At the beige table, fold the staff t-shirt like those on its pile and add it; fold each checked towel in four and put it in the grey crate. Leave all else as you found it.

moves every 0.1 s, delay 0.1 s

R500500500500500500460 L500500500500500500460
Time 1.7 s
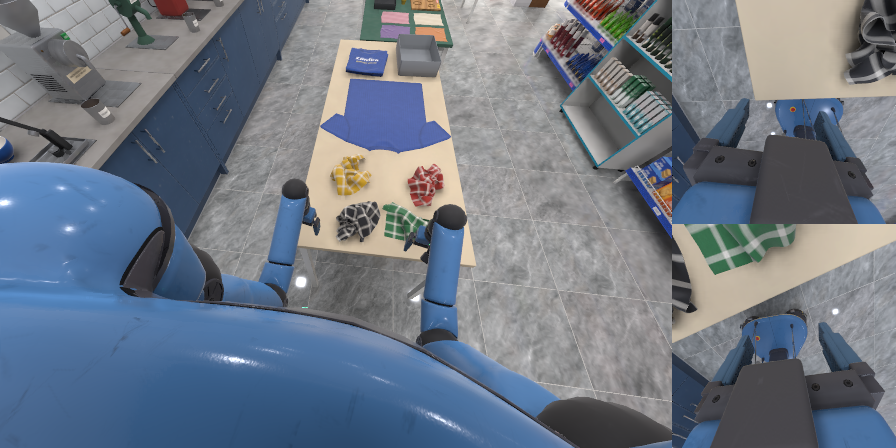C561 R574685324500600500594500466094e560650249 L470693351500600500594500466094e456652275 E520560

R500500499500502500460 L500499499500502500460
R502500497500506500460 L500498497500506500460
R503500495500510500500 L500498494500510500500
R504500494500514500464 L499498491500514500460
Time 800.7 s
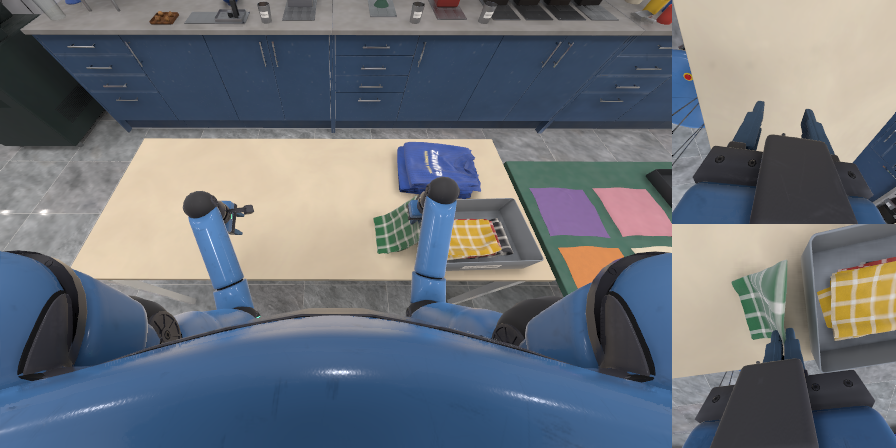C562 R571674344504598518600496503008e557651262 L414679342500596527501473596055e442652257 E500562

R538498500497501494500
R539498500497501495500
R538498500497501496500
R538498500497500497500
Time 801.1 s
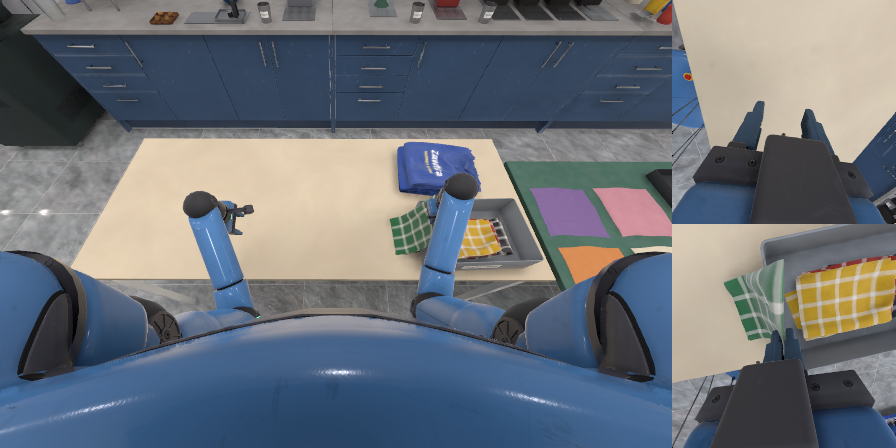C562 R588674344512598513599487502008e561650266 L414679342500596527501473596055e442652257 E500562

R537498500497500497500
R537498500496501498500
R537498501496501498500
R537499501497500499500
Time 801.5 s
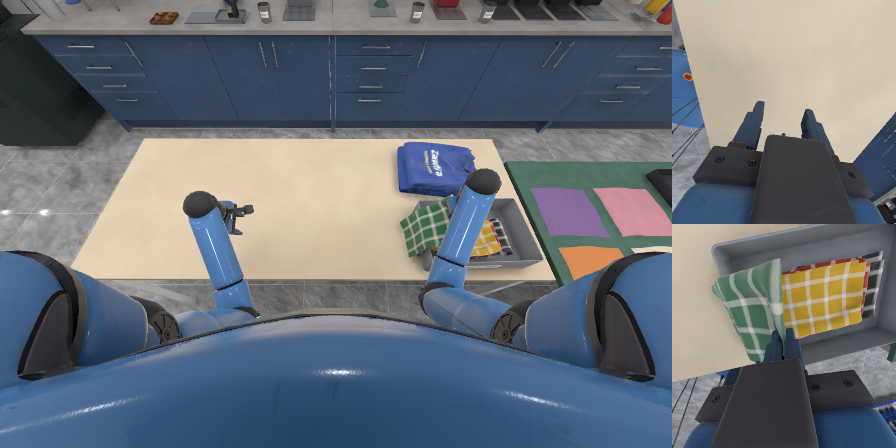C562 R605673344516598508599484502008e567648272 L414679342500596527501473596055e442652257 E500562

R537500500497500500500
R536501500497500501500
R536503500497500502500
R535505500498500503500
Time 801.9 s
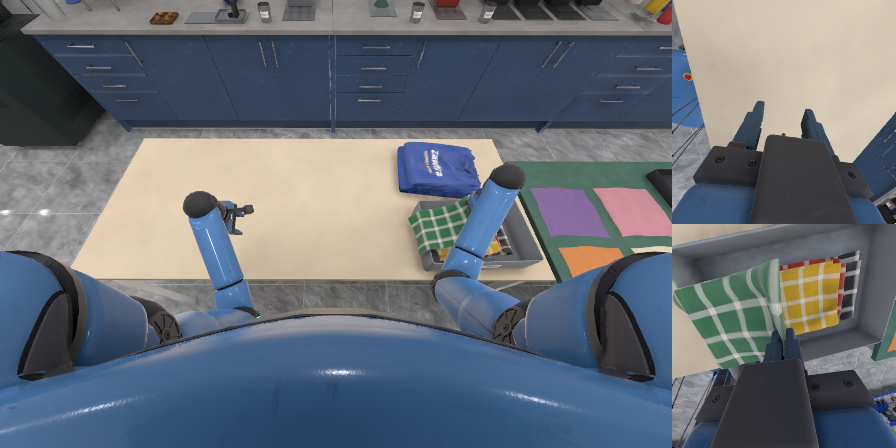C562 R622673344515599503599485503008e575644278 L414679342500596527501473596055e442652257 E500562

R534507500498500504500
R532513500499501504500
R530518501500501505500
R527522500500500505500
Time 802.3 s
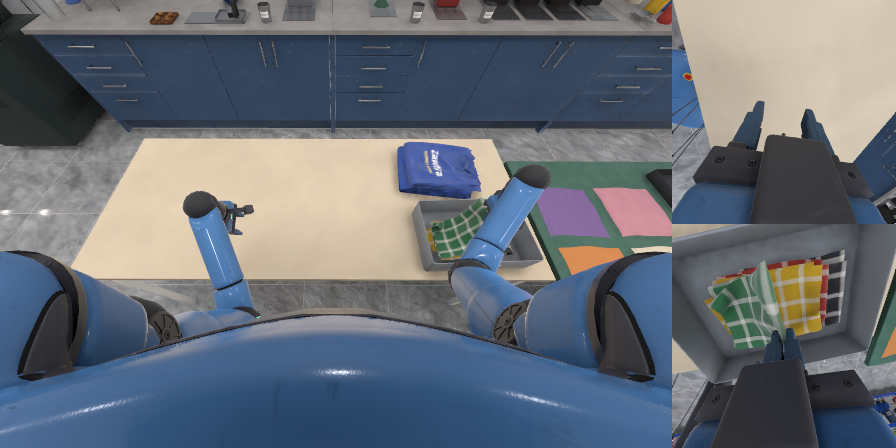C562 R637678344509600500600491503008e584639283 L414679342500596527501473596055e441652257 E500562

R523525500501500505500
R520529500501500504500
R517530500500500503500
R512524499500500502500
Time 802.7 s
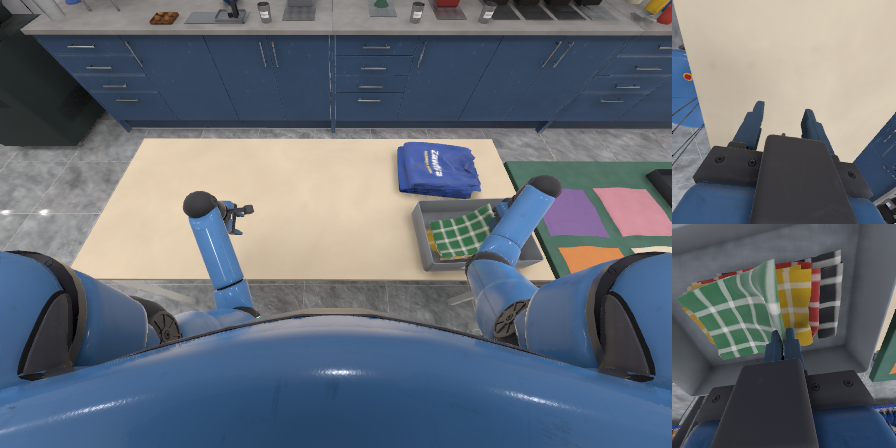C562 R648689345501600500600499503008e593633286 L414679342500596527501473596055e441652257 E500562

R507517500501500501500
R504509500
hold
hold
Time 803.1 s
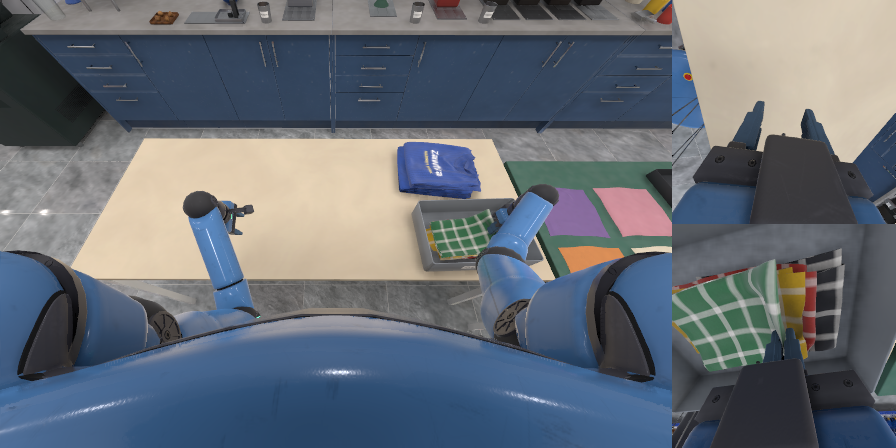C562 R652698344498600500600502503008e597630288 L414679342500596527501473596055e441652257 E500562

hold
hold
R500503500500500501500
R501505500500500502500
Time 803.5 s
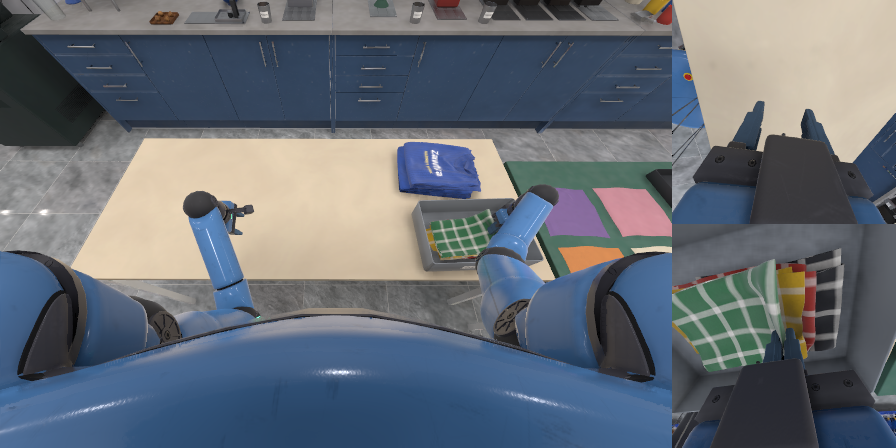C562 R652697344499600500600501503008e597630288 L414679342500596527501473596055e442652257 E500562

R501504500
R501503500
R500502500
hold
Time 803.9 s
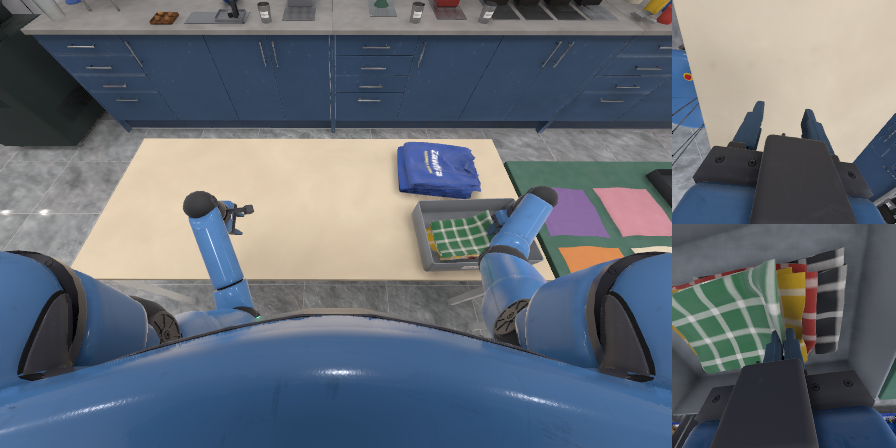C562 R652700344497600500600503503008e598628288 L414679342500596527501473596055e441652257 E500562

hold
hold
R501499500500500499533
R502499500500500498500
R502499500500500498500
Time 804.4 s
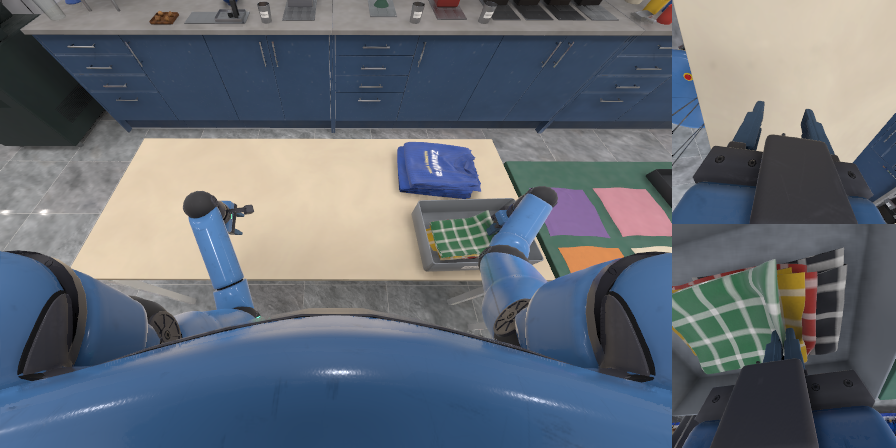C562 R652700344497600500600503503008e598629288 L414679342500596527501473596055e441652257 E500562

R504498500500500497500
R507497500500500496500
R510497499500500494500
R514496499500500492500
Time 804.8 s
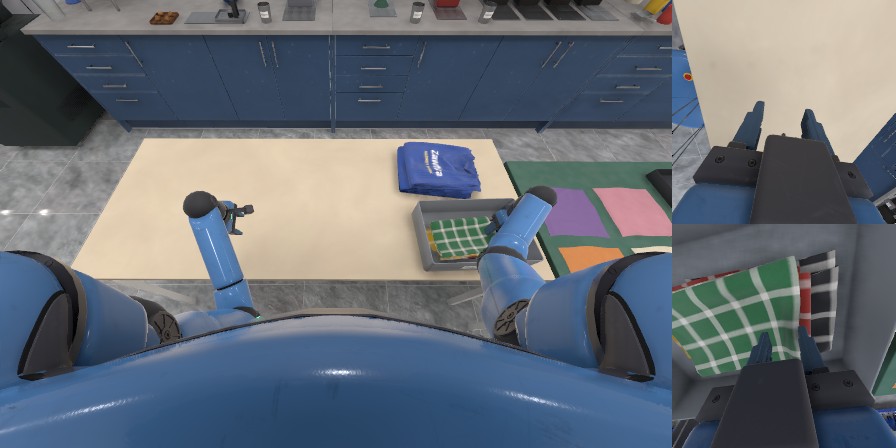C562 R654699345502600500600498503041e597629288 L414679342500596527501473596055e442652257 E500562

R517494500500500492500
R518493500500500492500
R517491499500500493500
R516487499500500494500
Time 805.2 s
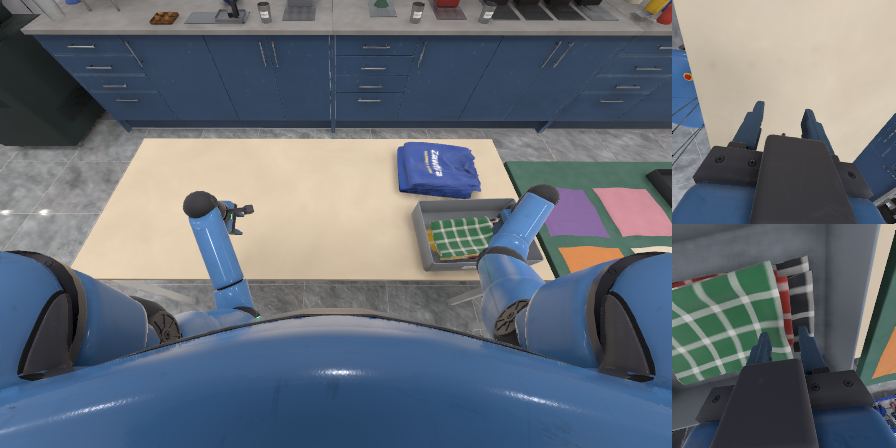C562 R661697344514599500599486503041e597629288 L414679342500596527501473596055e442652257 E500562

R514483500500500495500
R507476500
R501469500
R494467500
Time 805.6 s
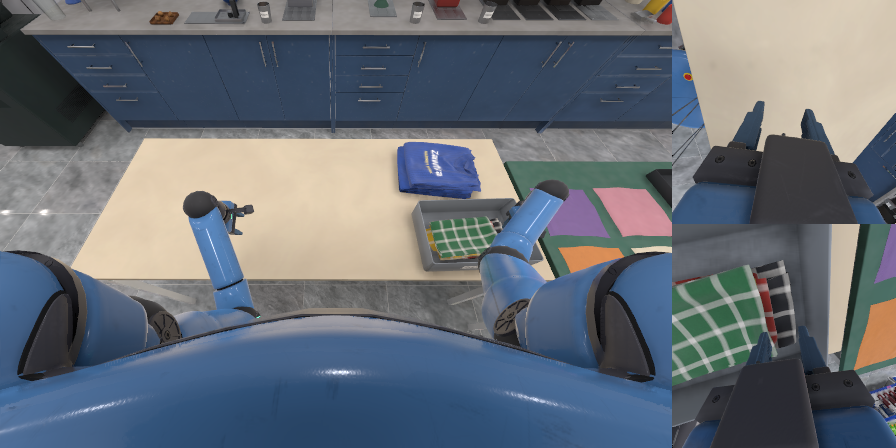C562 R667689344521598500598479503041e598629288 L414679342500596527501473596055e441652257 E500562

R489469500
R492481500
R497495500499500500500
R500500500
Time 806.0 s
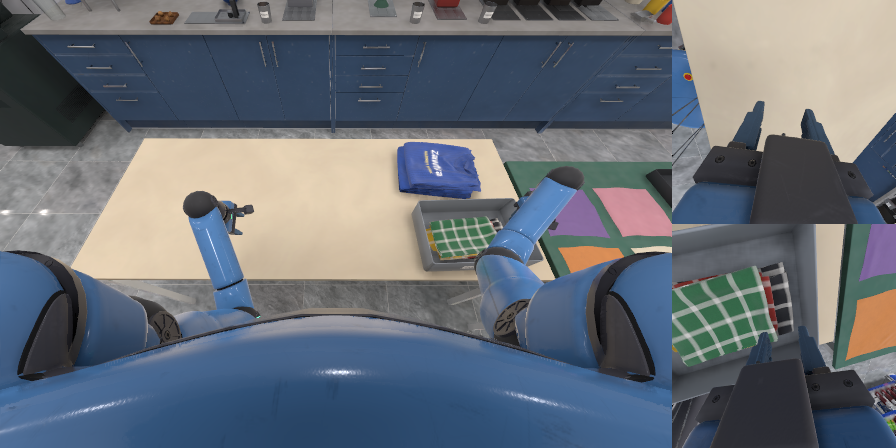C562 R664676344521598501598479503041e596630287 L414679342500596527501473596055e442652257 E500562

hold
R499500499500500500540
R490499499501500500540
R478498500502500501540
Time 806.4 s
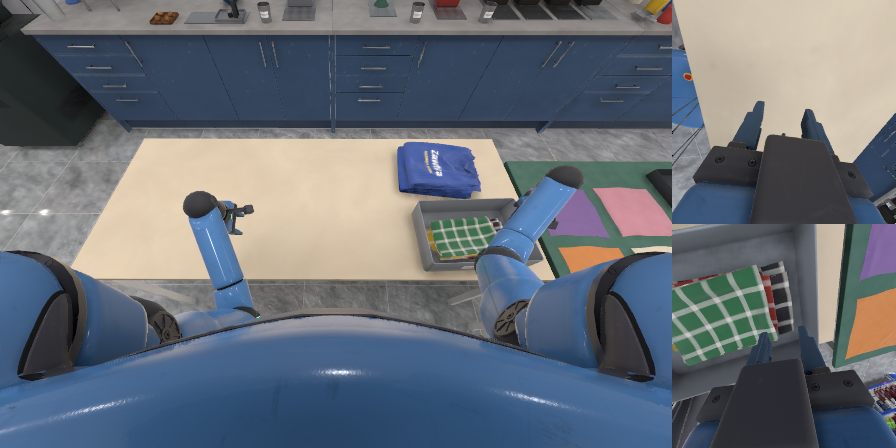C562 R663677344521598500598479503041e596630287 L414679342500596527501473596055e441652257 E500562

R466496501503500502540
R456496500503499503537
R453496500504499503500
R452496500504500503500
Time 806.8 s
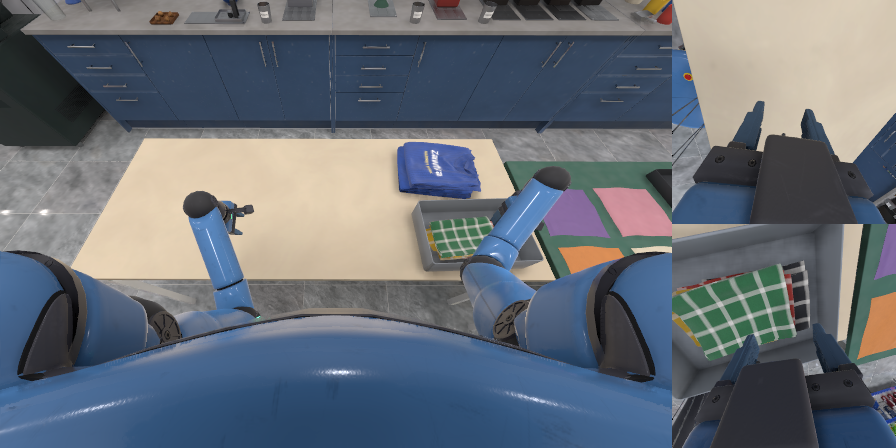C562 R649675344518598504598481503081e588637283 L414679342500596527501473596055e441652257 E500562

R452496500503500503500
R453496500504499503500
R453498499504499503500
R452499498504500504500
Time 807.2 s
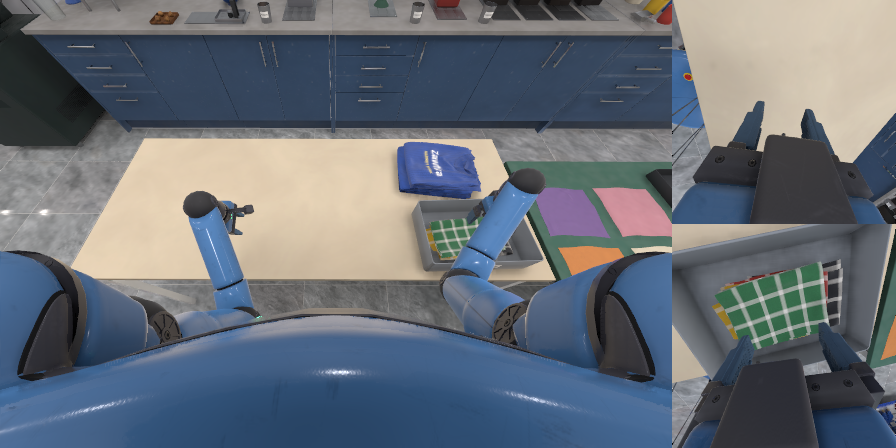C562 R628673344515598510599485503094e577644277 L414679342500596527501473596055e441652257 E500562

R452500498505500504500
R452500498505499503500
R452500497505499504500
R452500497505500504500
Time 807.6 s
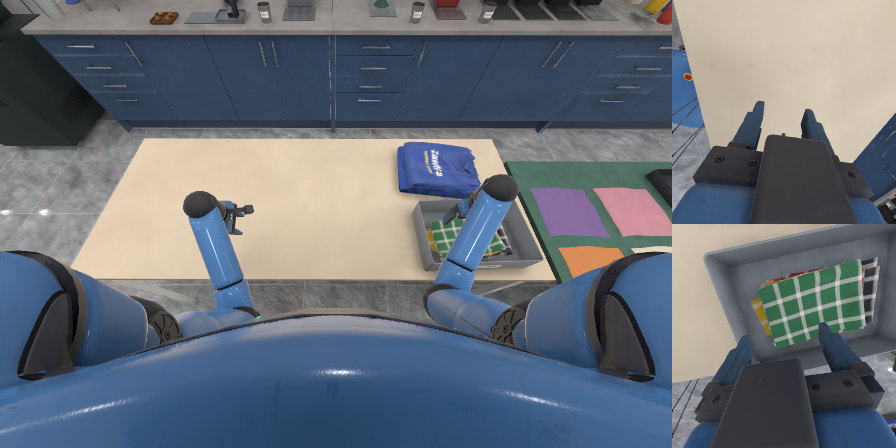C562 R607673343510598517599489502094e567649269 L414679342500596527501473596055e442652257 E500562

R452500498505500504500
R452500498505499503500
R453500497504499503500
R453500497503499504500
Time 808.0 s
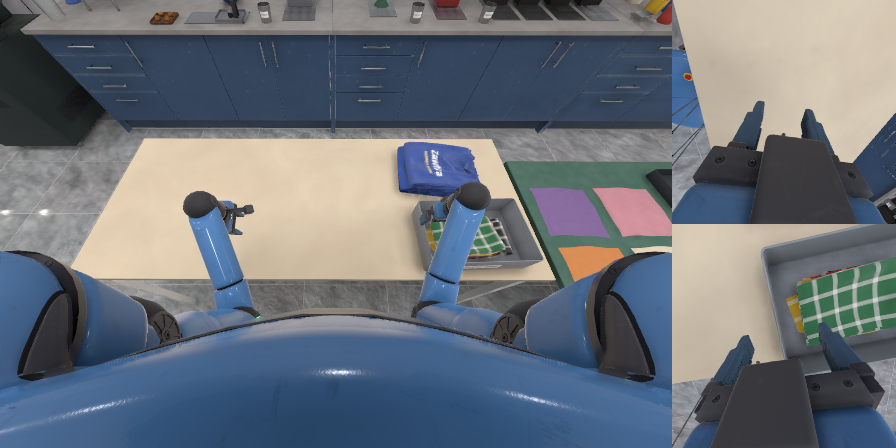C562 R585673342506597525600494502094e559651259 L414679342500596527501473596055e442652257 E500562

R452500498503499504500
R452501498504500503500
R453500498504500503500
R454500498503499504500
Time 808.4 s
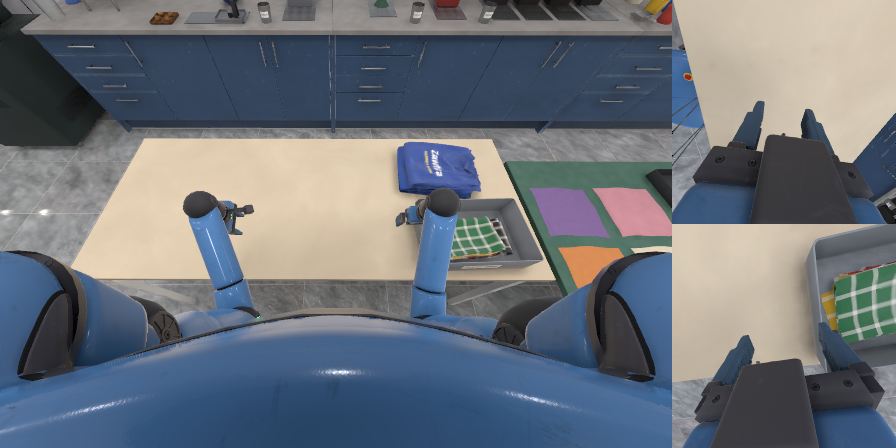C562 R564673341501595530600498503094e555653252 L414679342500596527501473596055e442652257 E500562

R463500498503499503500
R474500499
R486500500501500501500
hold
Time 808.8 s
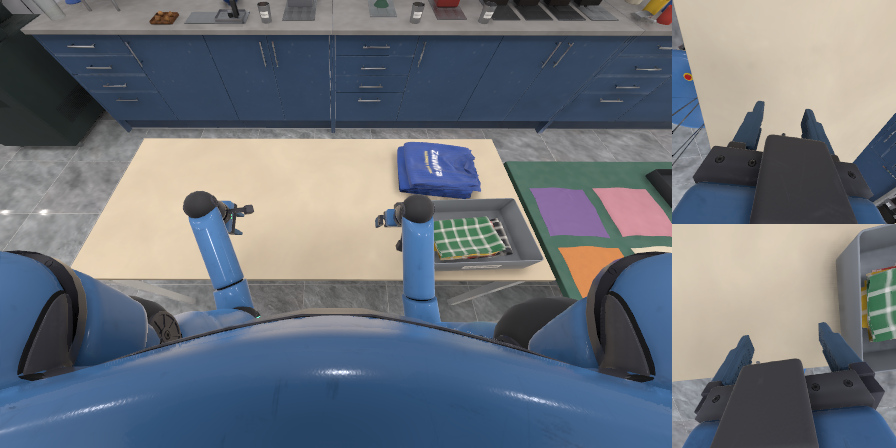C562 R547673340498594534600501503094e554653249 L414679342500596527501473596055e442652257 E500562

hold
hold
hold
hold
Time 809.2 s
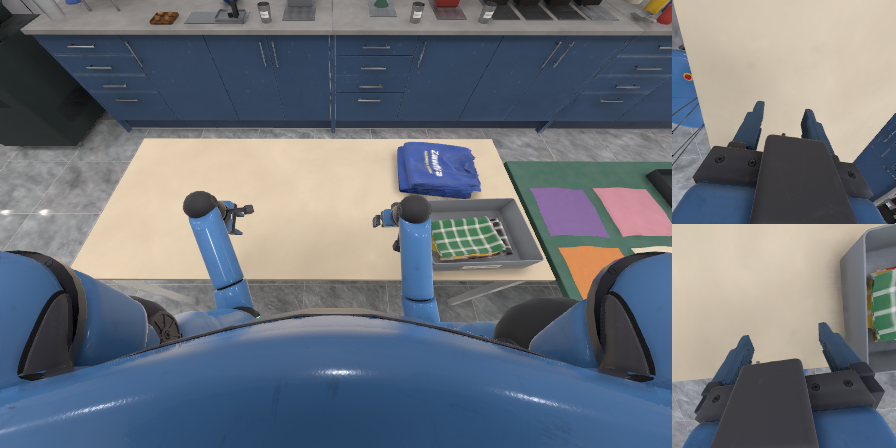C562 R546673340497594534600502503094e554653248 L414679342500596527501473596055e441652257 E500562

hold
hold
hold
hold
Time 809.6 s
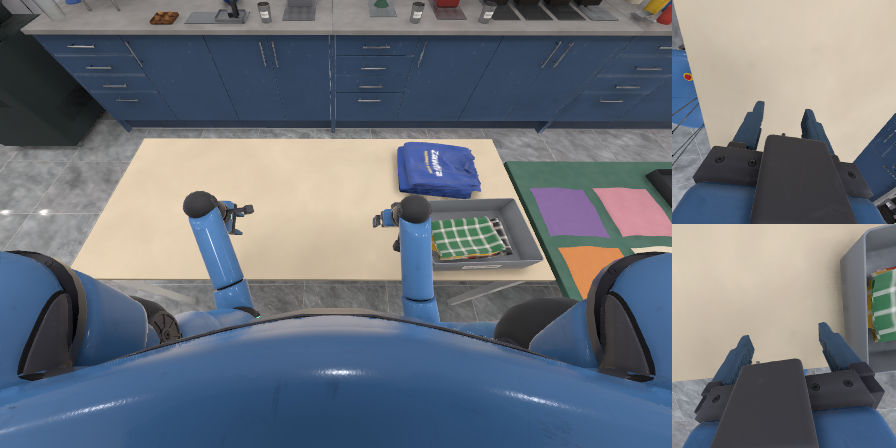C562 R546673340497594534600502503094e554653248 L414679342500596527501473596055e442652257 E500562

hold
hold
